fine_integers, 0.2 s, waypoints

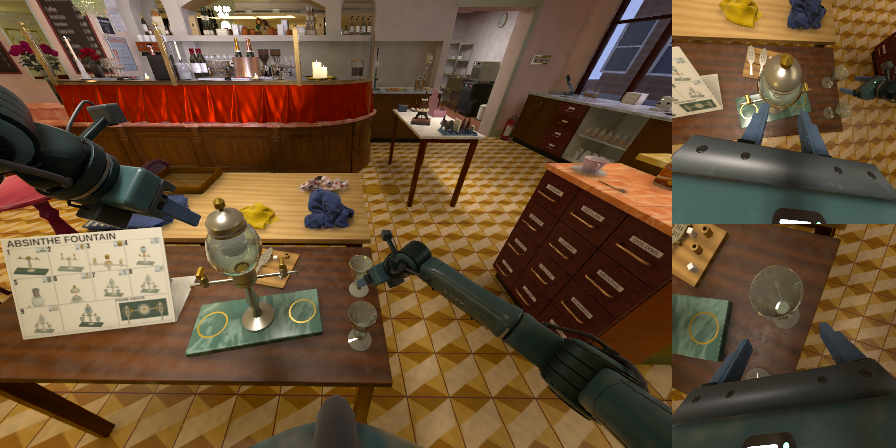R 587 -116 900, 47 27 -84, 50 -86 0, 94. L 430 258 1227, 57 -15 -81, -26 -97 0, 40. Base. Head 0 36. Camera 117 0 1439, 81 0 -59, 0 -100 0
58690,-11632,90037,-27801,-7510,-8230,9437,43003,25776,122668,28891,-3810,9384,4010,0,0,0,-3,6285

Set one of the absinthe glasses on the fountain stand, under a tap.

59241,-11284,89686,-27804,-7497,-8229,9437,42999,25784,122667,28893,-3808,9383,4010,25,3,-2,-7,6285
